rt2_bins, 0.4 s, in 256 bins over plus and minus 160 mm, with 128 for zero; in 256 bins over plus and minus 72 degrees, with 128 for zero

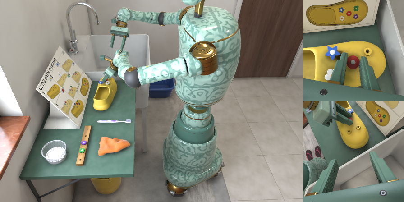R 506 -248 214, 22 63 -74, 95 -32 1, 60. L 565 -63 101, 55 -21 -81, -35 -94 1, 23. Base. Camera 303 1149 939, -1 -77 -64, -100 1 0

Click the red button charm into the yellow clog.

0 128 128 128 128 128 128 117 128 128 124 128 128 128 255 128 128 128
